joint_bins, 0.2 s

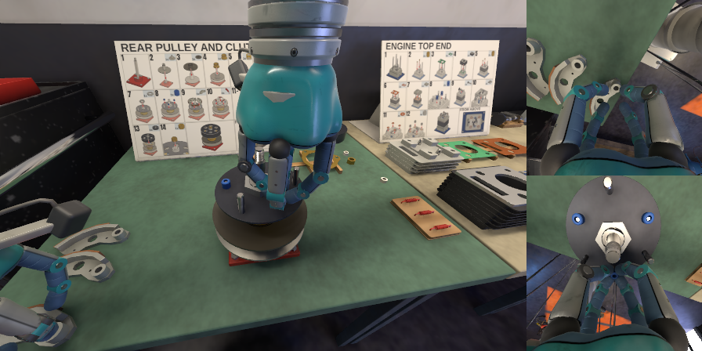R joints 98 34 -94 122 -90 68 39, 303 -58 132, -1 0 -100, -39 -92 0, 8, tips 0 -11 123, 11 0 122, 0 10 123, -10 0 123. L joints 101 46 -132 140 -123 44 9, 246 212 45, -2 0 -100, -37 -93 1, 26, tips 0 19 123, 20 0 123, 0 -20 123, -19 0 123. Torso joints 465. Base. Head -9 38. Camera 162 -14 271, 78 -13 -62, -16 -99 0

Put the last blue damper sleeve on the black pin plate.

128 128 128 128 128 128 128 0 128 128 128 128 127 129 128 128 128 128 127 127 128 128 128 128 128 128 128 53 128 128 128 128 128 128 128 128 128 128 128 128 128 128 128 128 128 128
